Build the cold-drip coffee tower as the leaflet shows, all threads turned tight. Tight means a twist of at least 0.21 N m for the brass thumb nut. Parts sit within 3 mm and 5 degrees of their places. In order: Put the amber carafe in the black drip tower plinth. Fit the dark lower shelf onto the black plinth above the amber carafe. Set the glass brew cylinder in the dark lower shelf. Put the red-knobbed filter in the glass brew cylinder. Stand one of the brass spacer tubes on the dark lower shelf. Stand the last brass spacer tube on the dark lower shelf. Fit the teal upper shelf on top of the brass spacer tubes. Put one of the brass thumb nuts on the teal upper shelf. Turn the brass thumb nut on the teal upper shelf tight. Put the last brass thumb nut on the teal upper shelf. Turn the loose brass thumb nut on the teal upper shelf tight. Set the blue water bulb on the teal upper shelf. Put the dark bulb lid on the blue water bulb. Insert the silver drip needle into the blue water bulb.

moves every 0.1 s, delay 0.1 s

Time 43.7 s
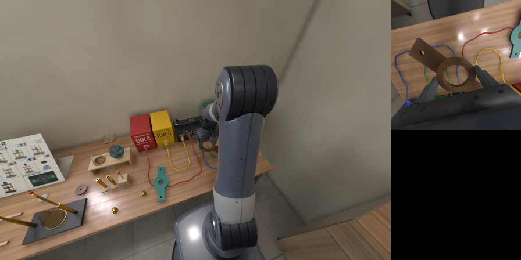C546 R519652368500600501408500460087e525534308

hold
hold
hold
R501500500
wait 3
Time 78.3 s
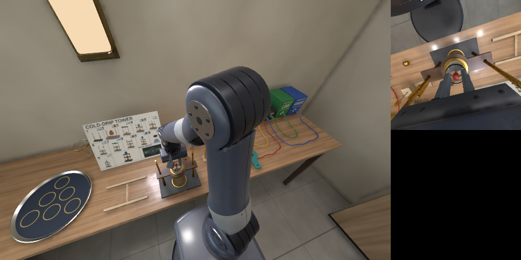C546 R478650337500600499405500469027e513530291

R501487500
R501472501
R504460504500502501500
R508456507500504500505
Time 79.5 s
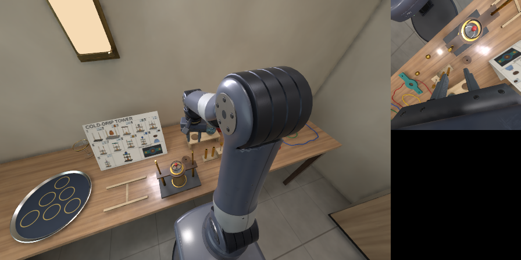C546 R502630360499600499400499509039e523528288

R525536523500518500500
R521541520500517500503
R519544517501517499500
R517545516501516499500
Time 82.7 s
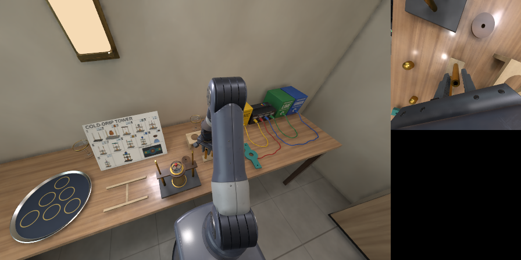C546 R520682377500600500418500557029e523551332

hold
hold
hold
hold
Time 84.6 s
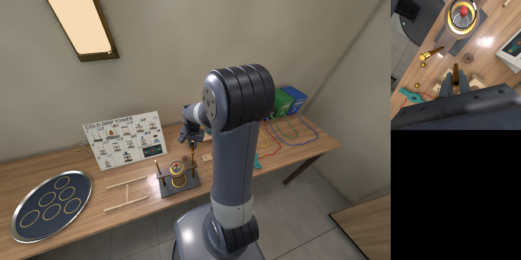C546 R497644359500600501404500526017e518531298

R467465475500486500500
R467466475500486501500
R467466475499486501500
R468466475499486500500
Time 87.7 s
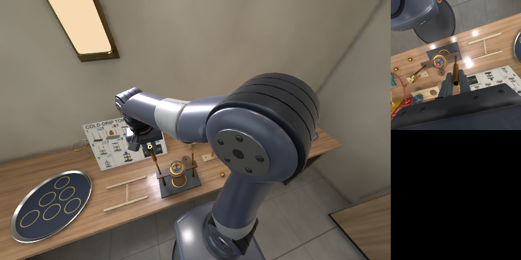C546 R458613330499600501405499469017e520527277

R501506500
R501503500500500500500
hold
hold
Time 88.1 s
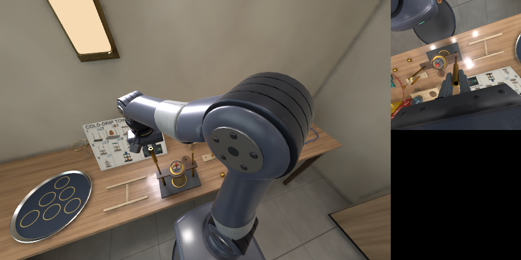C546 R458615330499600500405499469017e519527278

hold
R501510500500500500505
R501521500
R501526500
R501526500
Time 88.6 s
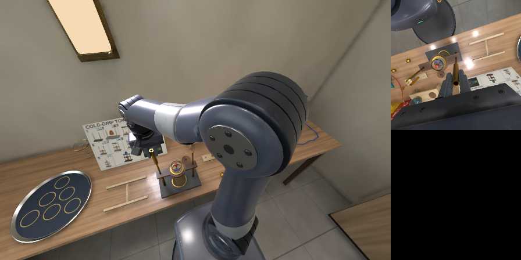C546 R458620330499600500405499469017e517527279

R501527499
R501527499
R501527500
R502527500
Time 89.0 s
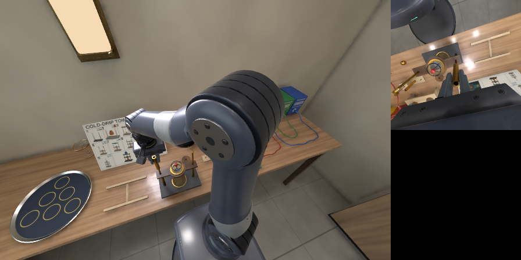C546 R458632330499600500405499469017e513528283

R501522500
R501517500
R501512500
R502507499
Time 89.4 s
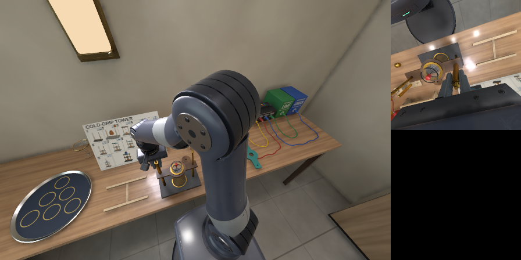C546 R458642330499600500405499469017e508530287

hold
R501500500
hold
hold
R501500500500500500514
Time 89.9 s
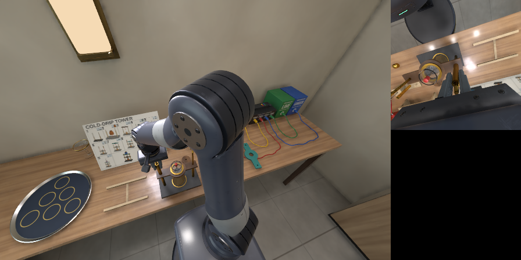C546 R458644330499600500405499469017e507530288

hold
hold
hold
hold
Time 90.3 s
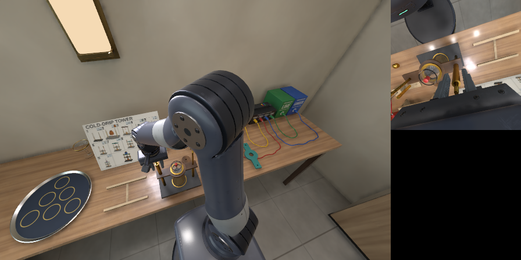C546 R458644330499600500405499469031e507530288

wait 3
R501489500
R501476500
R501464500
R503457501500501500503
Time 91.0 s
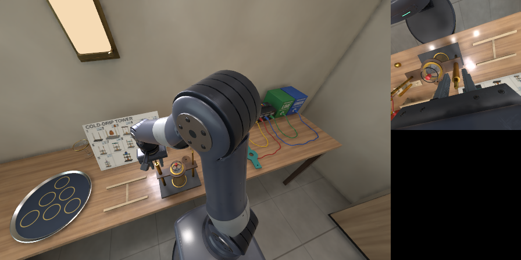C546 R458639330499600500405499469031e510529286

R509454506500502500500
R517456512500504500500
R527467519500507500500
R536480525500509500505
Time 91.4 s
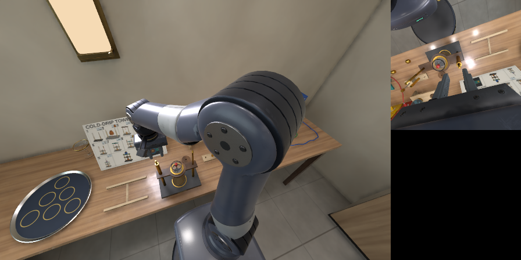C546 R462620333499600500404499472034e519527279

R541494528500510499500
R542504529500511499500
R541513528500512500500
R540520527500512500500
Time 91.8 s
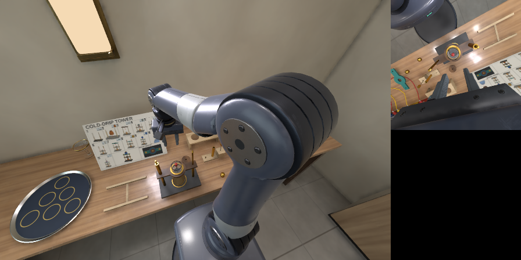C546 R478616344499600500401499487039e523527279

R538526525500511499500
R535530524500511499503
R534533523500511499500
R533534523501511499500
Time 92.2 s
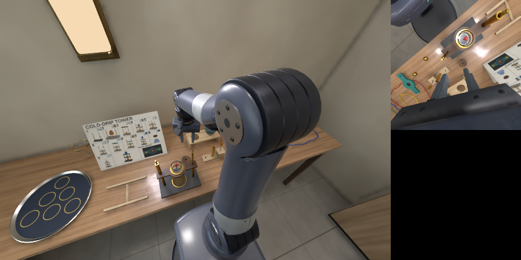C546 R495626355499600500400499504039e522528286

R533534522501511500500
R533534522500511500500
R533534522500511500500
R532534522501510499500
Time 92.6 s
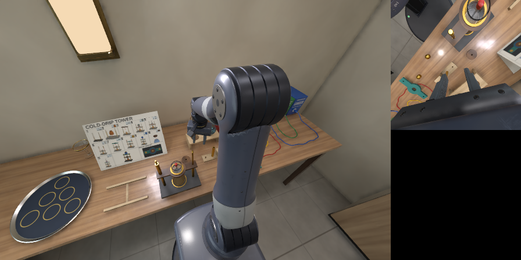C546 R509641365499600500402499521042e522531299

R531533522501510499500
R531533522500511500500
R530533521500510500500
R527531518501509499500
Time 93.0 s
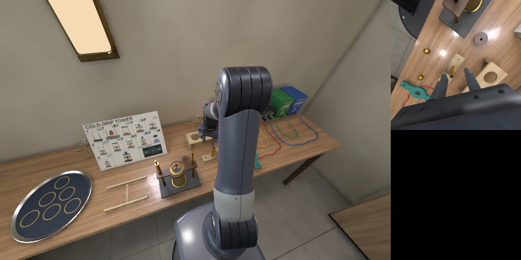C546 R523656374499600500407500536042e526538315

R518525512501506499500
R510518506500503500500
R503508502500501500500
R501502500
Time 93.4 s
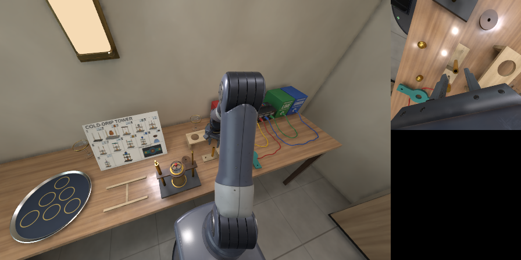C546 R531667380500600499411500545042e529545325

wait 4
R500499499
hold
R500499499
R500499499
hold
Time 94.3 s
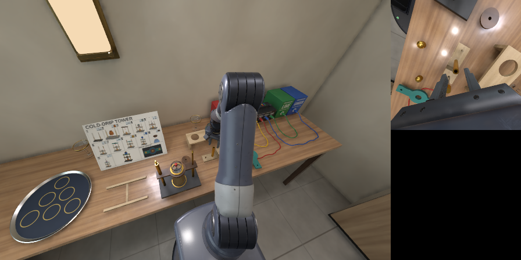C546 R531668380500600500411500545042e529545325

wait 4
R501509500
R501518500501500500500
R501524500
R501525500501500500487
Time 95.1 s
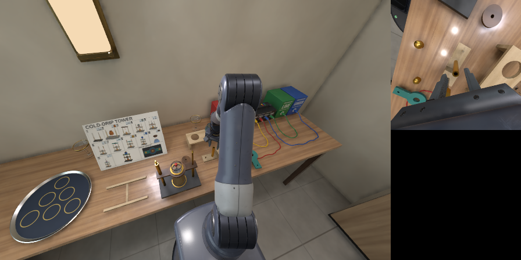C546 R532673380500600500411500545042e530547328

R501522500
R500515499
R500507499
hold
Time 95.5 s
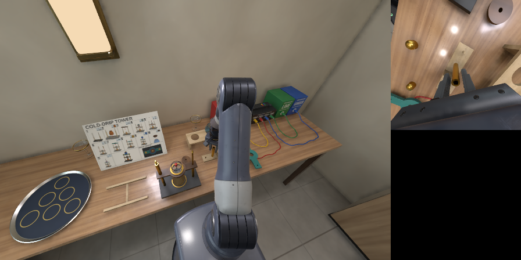C546 R532682380500600501411500545029e530552333

hold
R500499500500500501478
hold
hold
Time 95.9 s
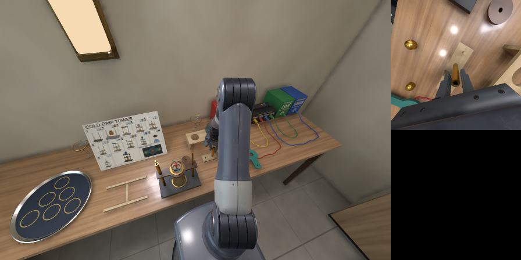C546 R532682381499600501411499545020e530552334

hold
hold
R500500499500500500500
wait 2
R500488499
R500476499
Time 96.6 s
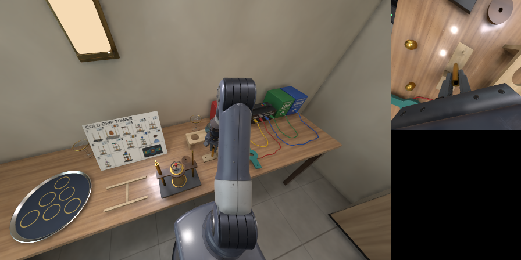C546 R532682380500600501411499545016e530552334

R498463497500499500500
R495456493500496500500
R489453486500492500500
R483456480500489500500
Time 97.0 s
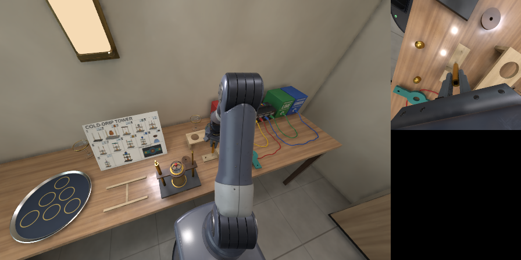C546 R531667379500600501410499543016e529544324

R480458477500487500500
R481459477500486500500
R481458476499486500500
R480459477499486500500
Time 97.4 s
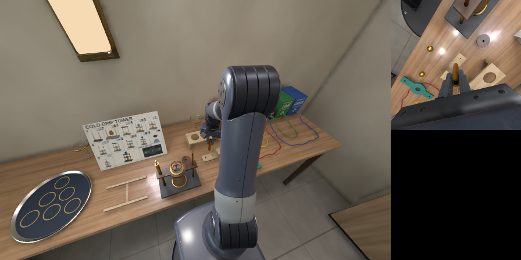C546 R523649370500600501403499525016e526534306

R480459477500486500500
R480459477500486501500
R480458477499486501500
R480458477499486500500
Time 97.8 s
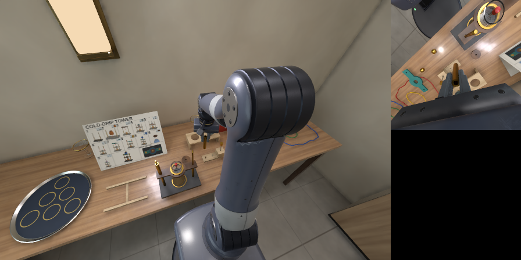C546 R514631360499600501400499504016e525528288

R480459477500486500500
R480459477500486500500
R480463477500486500500
R481471479500487501500
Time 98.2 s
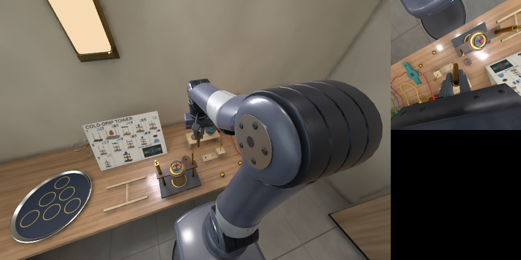C546 R505613350500600501401500483016e528526273

R486488485499491501500
R493504492499496500500
R498508498
hold
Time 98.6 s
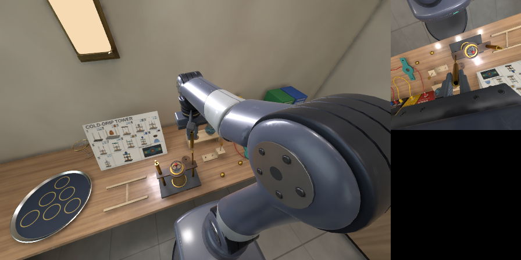C546 R498607343499600500405499470016e530526268

hold
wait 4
R501500501
hold
hold
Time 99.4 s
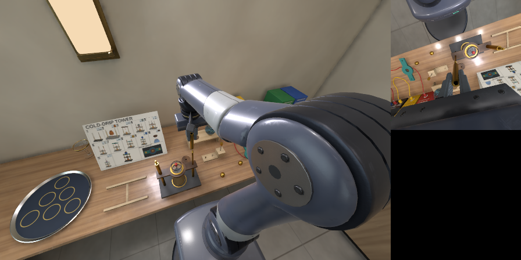C546 R498608343499600500405499470016e529526268

hold
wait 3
R501503500500499500500
R501507500
R501509500
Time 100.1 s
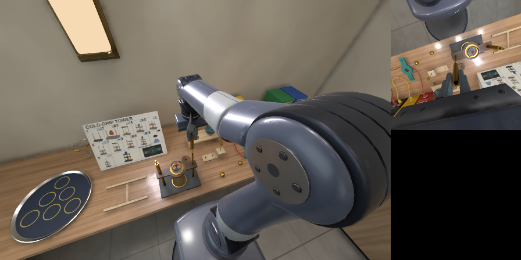C546 R498609343499600500405499469016e529526268

R501509500
R501508500
R501507500
R501506500
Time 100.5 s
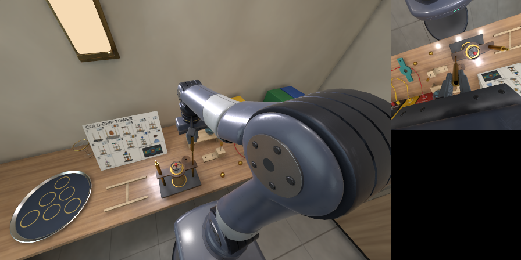C546 R499613344499600500405499469016e529526269

R501506500
R501504500
hold
hold
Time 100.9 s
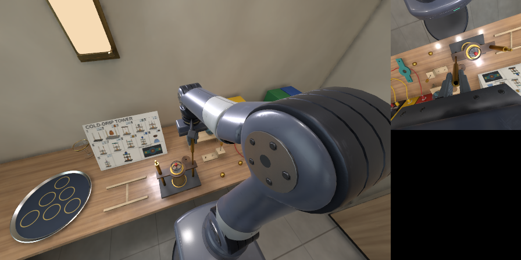C546 R499615344499600500405499469016e528526270

R500510500500500500505
R500520500
R500526500
R501527499
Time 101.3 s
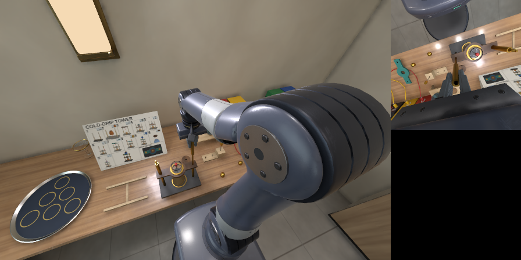C546 R499621344499600500405500469016e528526272

R501528499
R501527500
R500527500
R500526499
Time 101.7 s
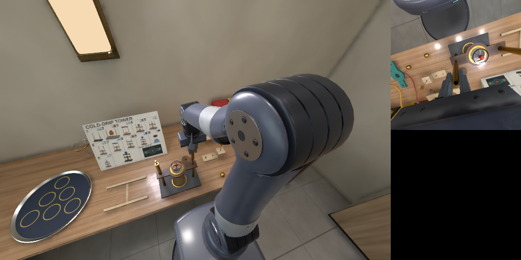C546 R499634344500600500405500469016e525526278

R500522500
R501517500
R501512500
R501507499
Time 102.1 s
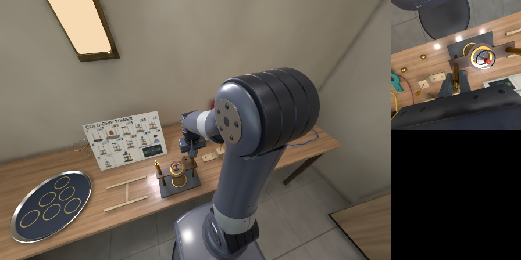C546 R499643344500600500405500469016e522527285

hold
R500501500
hold
hold
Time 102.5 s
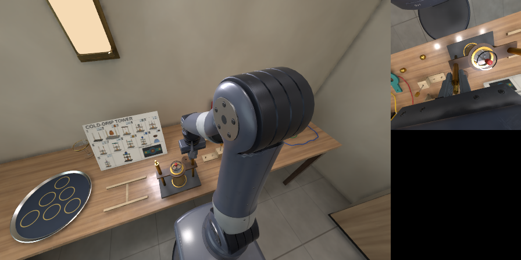C546 R499644344500600500405500469016e522528286

R501500500
hold
hold
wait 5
R501500500500500500515
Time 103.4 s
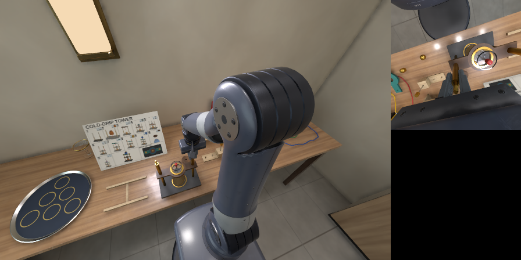C546 R499644344499600500405499469016e522528286

hold
hold
hold
hold
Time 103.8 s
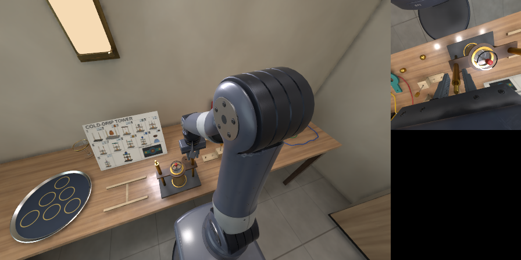C546 R499644344499600500405499469031e522528286

hold
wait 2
R500489500
R500476500
R501463500
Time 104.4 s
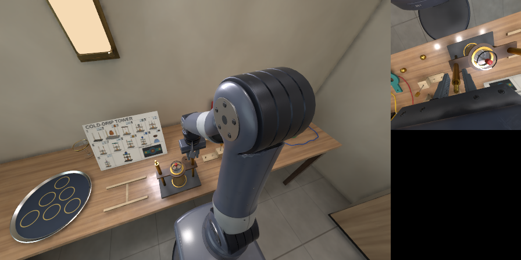C546 R499643344499600500405500469031e522528285

R504457501500500500506
R516461506499498500500
R529474512499496500511
R538497515500494500500
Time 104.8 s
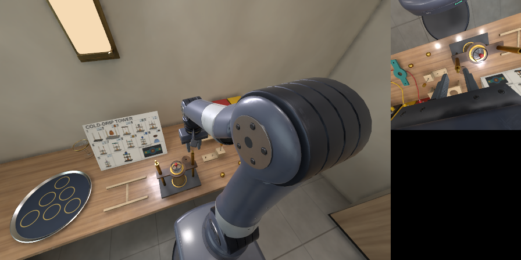C546 R502626345499600500405499468037e527526275

R541517516500494500507
R542528516500494500500
R542531517500494499506
R541531516500494499500
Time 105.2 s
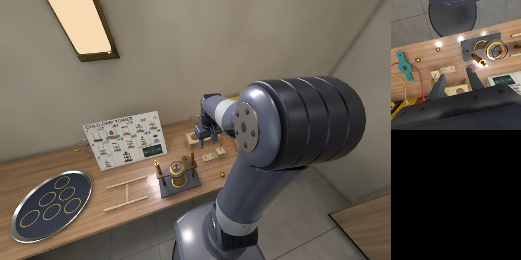C546 R519630351498600500408498460051e527527280

R541531516500493499507
R541531516500493500500
R541531516501494500507
R541531517501494499500
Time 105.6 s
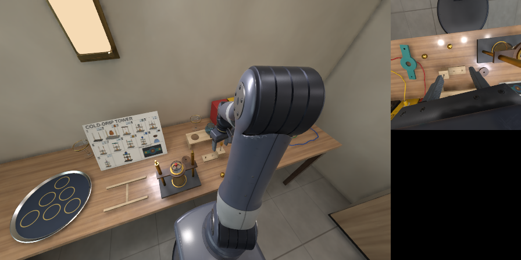C546 R536643358499600499413499451064e531530295

R541530516500494499506
R541530516500494500500
R541531516501494500507
R541531516501494499500
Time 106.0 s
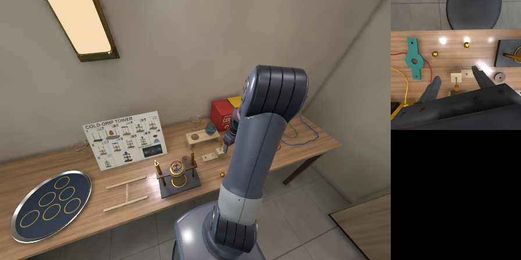C546 R554656365499600499417499444077e539536310

R540530516500494499506
R540530516500494499500
R540530516501494499507
R541530516501494500500
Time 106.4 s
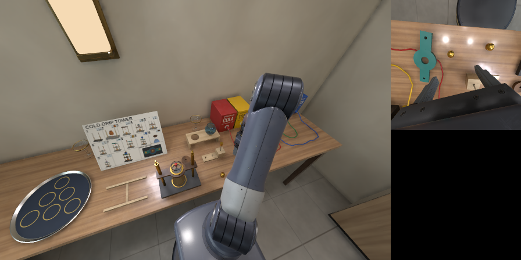C546 R572669372499600499423499436090e550546322

R540530516500494500506
R538529515500494499500
R533527514501495499500
R523523509501497500500
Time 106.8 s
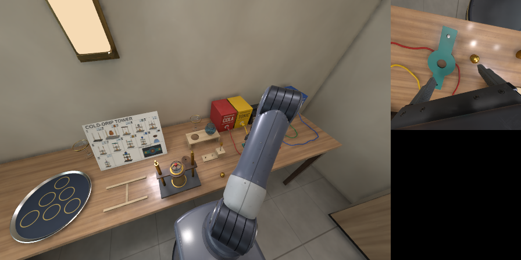C546 R590683379499600499429499430103e562560332

R512517504
R504509501500499499500
hold
R499499500
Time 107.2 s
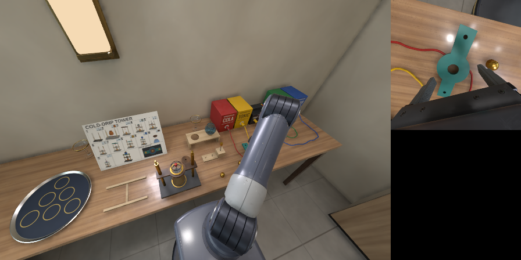C546 R597691381500600500431499427103e567567335

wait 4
R499499499
hold
R499499499
hold
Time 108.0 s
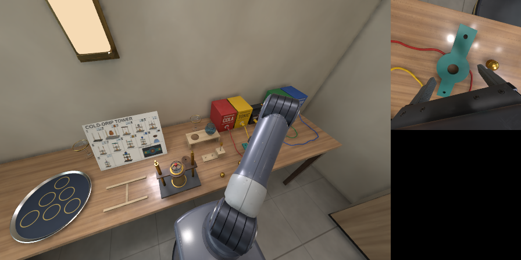C546 R596690381500600500431500427103e567567335

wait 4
R504509499498500500500
R507518500496500500497
R506519500497500500500
R502515499
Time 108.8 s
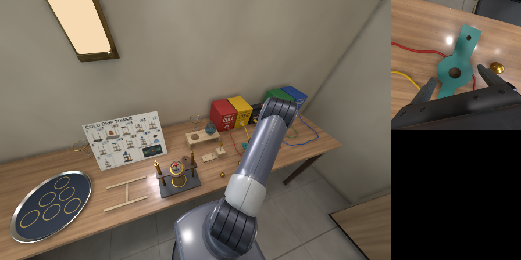C546 R598695381500600496431497427100e569571337

R500508499500500500500
hold
hold
R499499499500500500475
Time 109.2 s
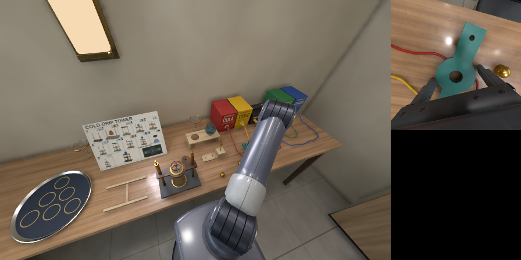C546 R598699381500600495431496427100e570575339

hold
hold
hold
hold
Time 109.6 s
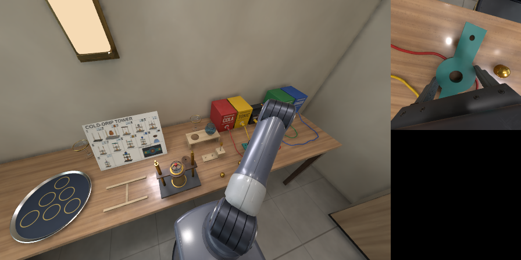C546 R598699381500600495432496427087e570574339

hold
R499485499
R497471498500501500500
R486462495500505500500
R474461491500509500500
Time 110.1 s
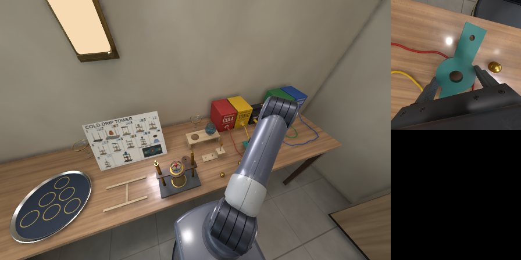C546 R597691381500600496430497428087e568570337

R465461488500512500500
R463466487500513500500
R461467487500513500500
R461467486500513500500
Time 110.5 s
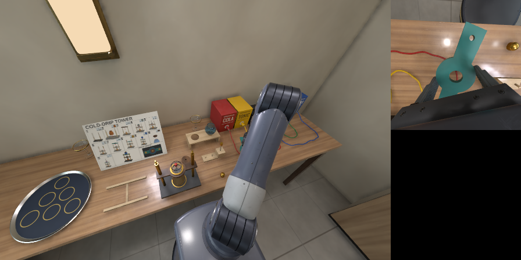C546 R582675376499600496419497442086e558555329

R461467486500513500500
R461467486500514500500
R461467487500514500500
R462467487501513501500
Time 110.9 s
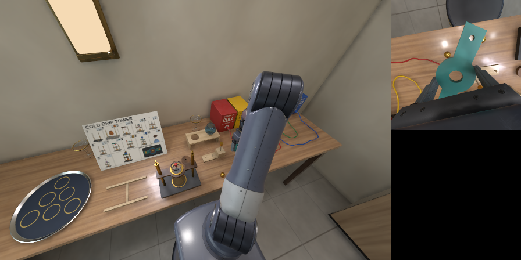C546 R565661371499600497408498460086e547543319

R462467487501513501500
R461467487500513500500
R462468487500513500500
R462467487500514500500
